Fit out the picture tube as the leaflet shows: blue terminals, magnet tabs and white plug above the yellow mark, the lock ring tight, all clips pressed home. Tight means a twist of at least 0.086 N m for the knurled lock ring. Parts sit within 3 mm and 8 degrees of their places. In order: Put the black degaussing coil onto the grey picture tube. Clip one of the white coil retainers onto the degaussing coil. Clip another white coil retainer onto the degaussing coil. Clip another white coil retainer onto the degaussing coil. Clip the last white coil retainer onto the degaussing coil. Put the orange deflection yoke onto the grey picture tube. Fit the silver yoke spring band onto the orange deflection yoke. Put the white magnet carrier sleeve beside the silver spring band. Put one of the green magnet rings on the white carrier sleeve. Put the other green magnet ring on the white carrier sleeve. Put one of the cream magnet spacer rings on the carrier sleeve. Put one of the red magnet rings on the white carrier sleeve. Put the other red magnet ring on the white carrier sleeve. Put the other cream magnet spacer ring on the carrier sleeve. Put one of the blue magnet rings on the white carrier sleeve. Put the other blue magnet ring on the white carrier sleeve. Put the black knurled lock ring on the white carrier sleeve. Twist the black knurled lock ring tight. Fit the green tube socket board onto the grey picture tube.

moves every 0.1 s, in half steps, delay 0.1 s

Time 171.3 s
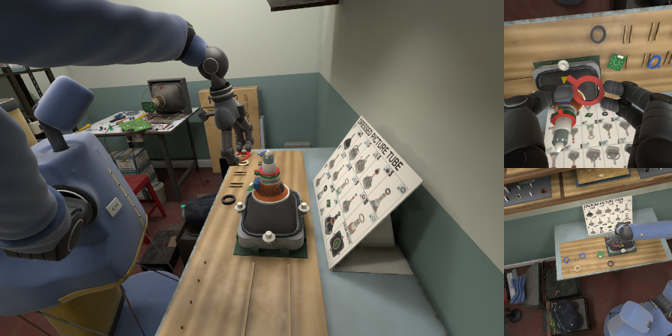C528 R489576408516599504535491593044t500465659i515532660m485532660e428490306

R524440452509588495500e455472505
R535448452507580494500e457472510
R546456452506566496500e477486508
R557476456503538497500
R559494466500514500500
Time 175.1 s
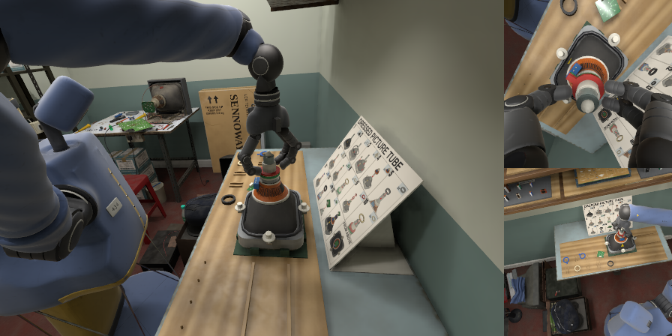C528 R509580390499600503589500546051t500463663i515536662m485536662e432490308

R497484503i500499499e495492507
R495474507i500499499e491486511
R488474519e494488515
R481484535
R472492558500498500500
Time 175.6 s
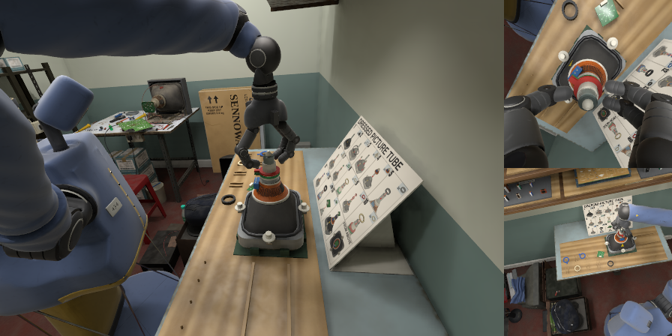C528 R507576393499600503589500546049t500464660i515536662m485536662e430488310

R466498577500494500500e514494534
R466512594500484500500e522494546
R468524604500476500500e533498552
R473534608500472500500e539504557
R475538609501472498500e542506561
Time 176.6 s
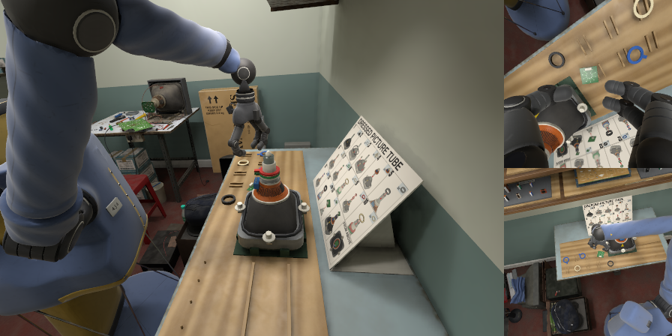C528 R494589444499600500564500577049t500464660i515536662m485536662e443486341

R475536609501470498500e530514584
R475538609502470501500e527514587
R475538609502470501500e522516589
R475538607503472499500e519518590
R477540603501472498500e517520589
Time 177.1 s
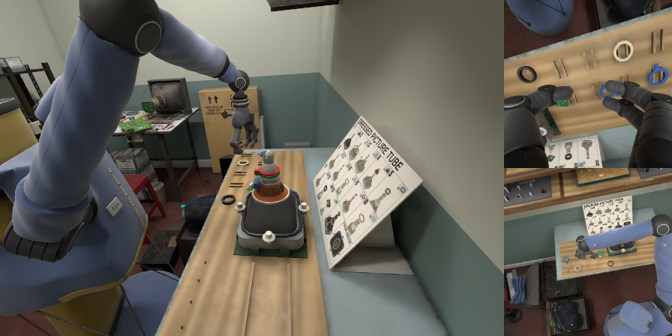C528 R488600472499600500541501591049t500464660i515536662m485536662e449488366

R477542597501474498500e517522585
R479548587503476499500e517526579
R484552569503482499500
R488554551502486501500
R492546529
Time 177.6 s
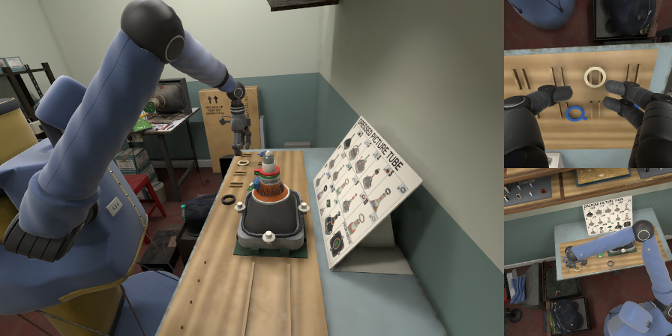C528 R483613494500600499522501598049t500464660i515536662m485536662e452493388

R495532511501496498500
R499514502
hold
hold
R497498501
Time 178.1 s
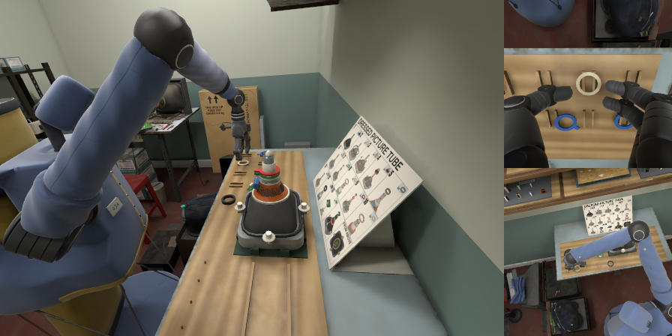C528 R483619497500600500519500598049t500464660i515536662m485536662e455497392

hold
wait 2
R497510501
R497522501e512512503
R497530501e515516506
R497530501e516516504
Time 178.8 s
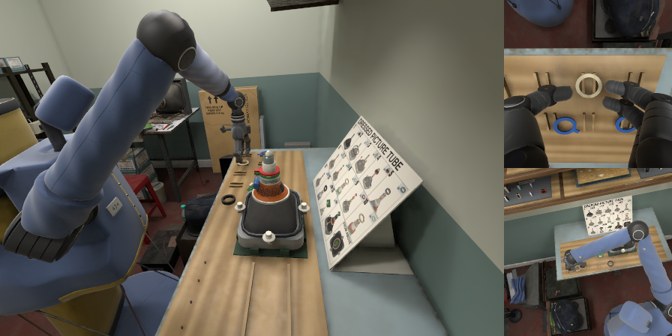C528 R482622497500600500519500598049t500464660i515536662m485536662e456498393

R497524501e514514503
R497514501e510510502
R499506502e506508500
Re504504502
hold
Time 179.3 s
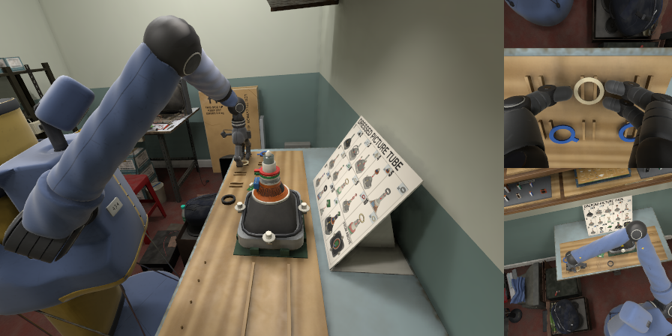C528 R482627497500600500519500598049t500464660i515536662m485536662e459501393

hold
Rt500503499i500496499m500495499
R497498501t500504499i500495499
Ri500496499
Ri500497499m500494499
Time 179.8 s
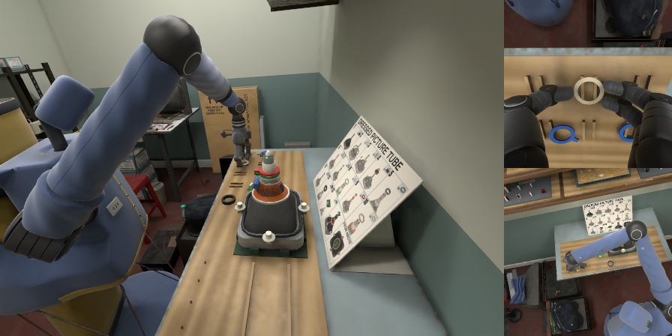C528 R482627497500600500519500598043t500467659i515532661m485532661e459501393

Rt500507499i500494499m500494499
Rt500502500m500499500
Rt500502499i500499499m500498499
Rt500504498i500497498m500496498
Rt500506497i500496498m500495498
hold
hold
Ri500495498
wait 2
R498480499t500507497
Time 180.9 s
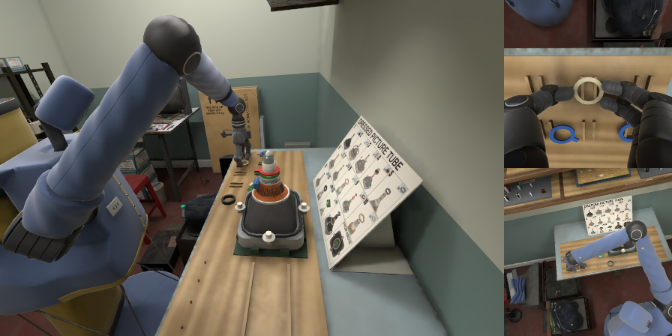C528 R482627497500600500519500598041t500467659i515530660m485530661e458501394

R499464493
R500454474m500494498
R503452451501500498500e481472451
R506446427500502496500e474464431
R508440408499502493500e470460416
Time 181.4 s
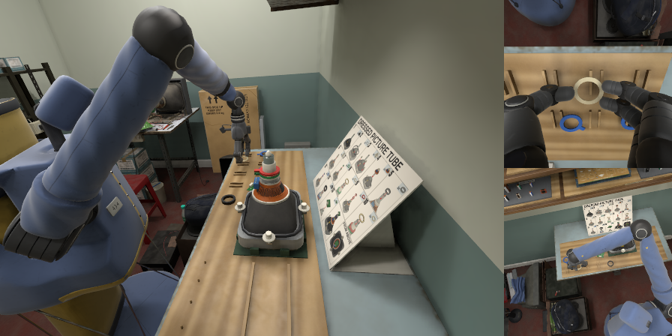C528 R483619491501600500519500598041t500467659i515530660m485530661e455496387

R509438400499500493500e468460409
R510436398498500495500e462462409
R511436399498500495500e459466412
R511436399498500495500e454470412
R509436400496500494500e451472415
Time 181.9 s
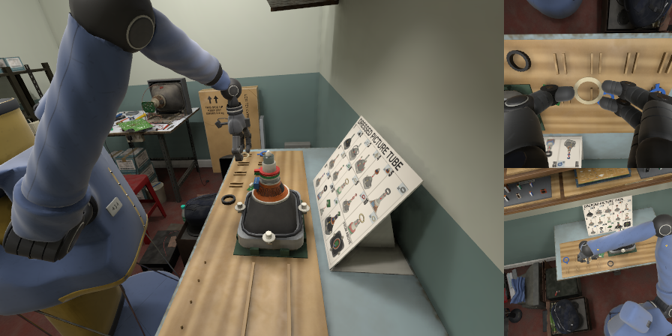C528 R486603465507600500519498598041t500467659i515530660m485530661e446486362

R510436398496500494500e447474418
R510436398496500494500e468492409
R510436398498500495500e475502408
R511436399498500495500
R511434399496502494500
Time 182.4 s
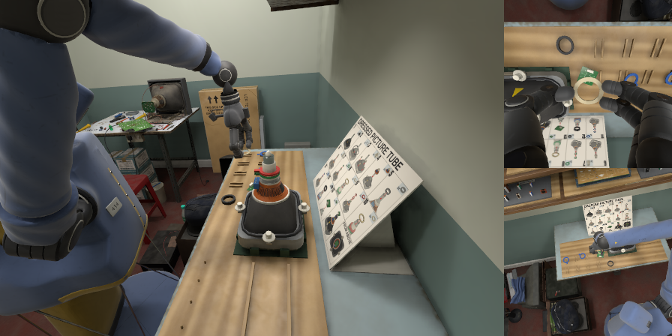C528 R489587438512599500519498598041t500467659i515530660m485530661e435482336

R509434400496502494500e441488433
R509436400496500494500e439488434
R513438399496500494500e441492439
R519440402496500494500e447496446
R530450413496502494500e461500458
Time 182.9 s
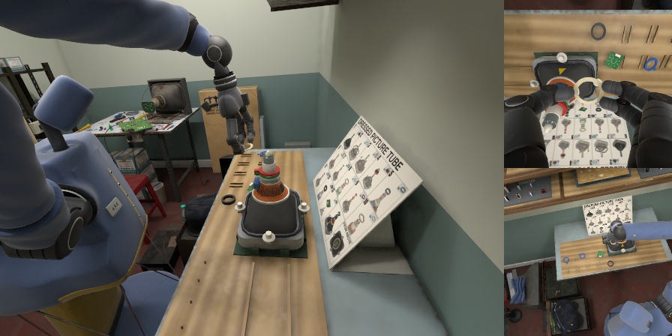C528 R492570411517598499519497598041t500467659i515530660m485530661e420480316

R541462426e477502471
R553480444e498504488
R558494459e513506501
R547508476498500506500e526508511
R531518487500500515500e534510516
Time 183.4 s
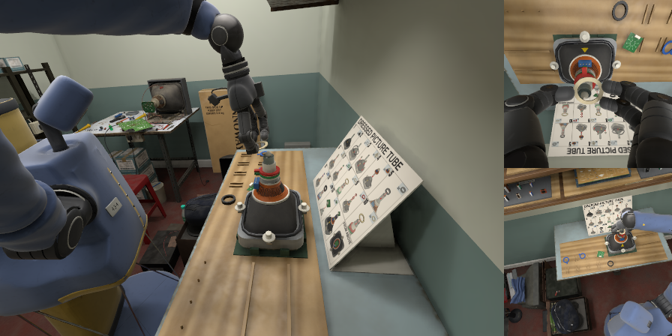C528 R504563392519598499519498598041t500467659i515530660m485530661e415481309

R517528496502500522500
R506532500503500525500
R502528501501500518500
R499520502500500511500
hold
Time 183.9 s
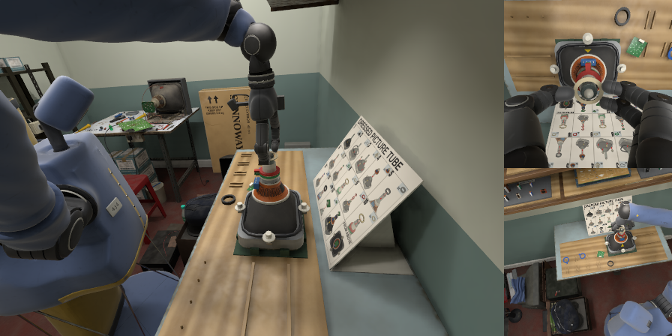C528 R508570390502600500519499598041t500467659i515530660m485530661e424483313

R497500503
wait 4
R497498501
hold
hold
hold
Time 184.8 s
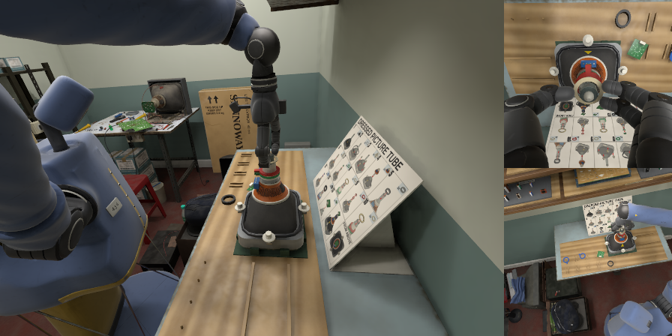C528 R508572390500600500519500598041t500467659i515530660m485530661e426484314

R499502502
R499508502498500499500
R497512501
R497512501
R497516501
R497522501e509510489
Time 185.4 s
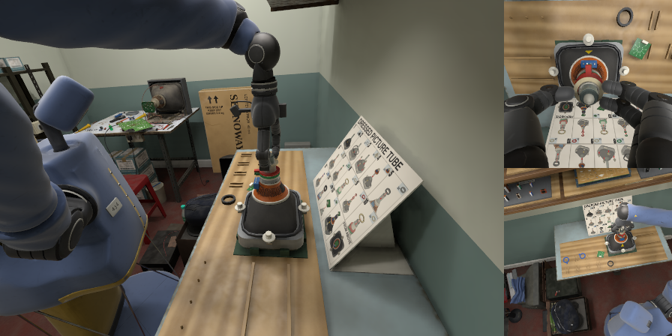C528 R508574390500600499519501598039t500468659i515530660m485530660e427485313

R497520501
R497512503
R497506503
R497500501
hold
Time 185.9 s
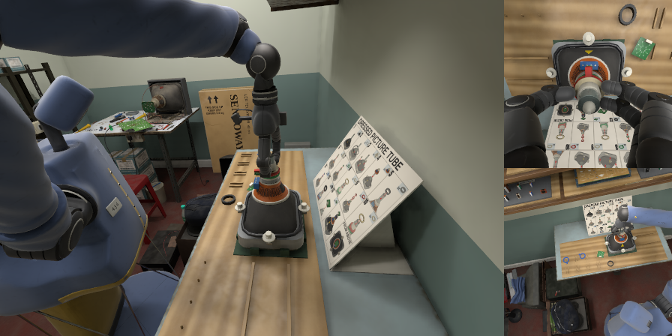C528 R508579390500600499519501598038t500468659i515529660m485529660e428486312

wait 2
R497496503t500503499i500498500m500497499
R497494503t500501500i500499500m500499500
Rt500499500i500501500m500501500
Rt500498500i500503500m500503500
Rt500496500i500504500m500504500
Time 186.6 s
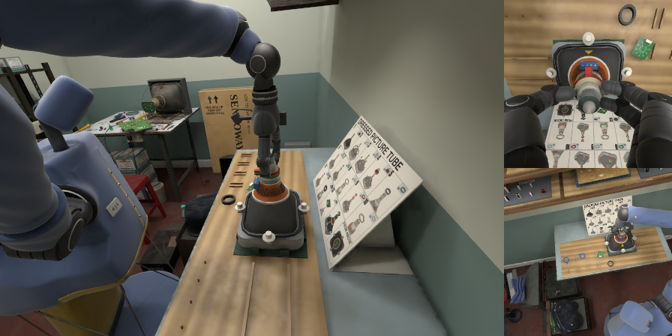C528 R508579390500600499519501598039t500468659i515529660m485529660e428486312

Rt500496501i500505501m500506501
R499498502m500504501
Ri500503501
R497486503
R493474501i500501501
